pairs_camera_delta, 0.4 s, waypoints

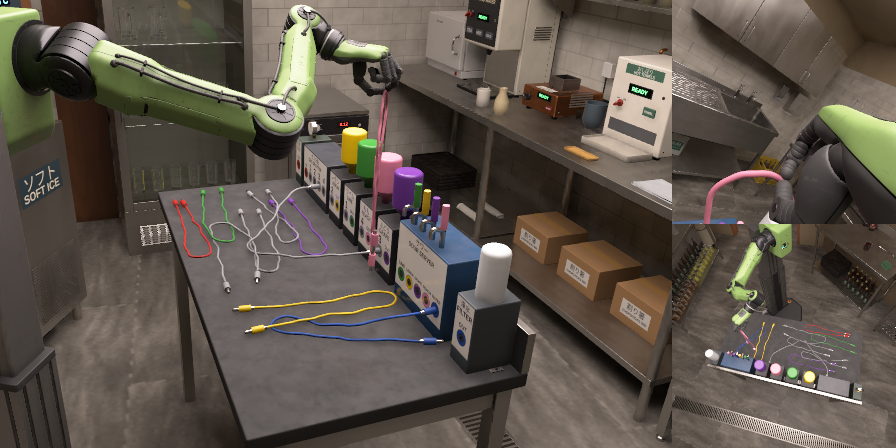R 108 -270 1361, 43 85 30, 88 -31 -36, 0, tips 18 36 107, 19 52 108, 7 44 65, -10 43 57. Base. Camera 845, 4 -90 -42

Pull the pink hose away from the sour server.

position x=-35 y=-59 z=+119 rotation rx=+8.3 ry=-22.5 rz=+11.8 grip=+1 thumb thumb_x=+1 thumb_y=+5 thumb_z=-3 index index_x=+0 index_y=-4 index_z=-2 middle middle_x=+0 middle_y=+0 middle_z=+0 ring ring_x=+0 ring_y=+0 ring_z=+0 | base forward=+0 left=+0 turn_left=+0.0
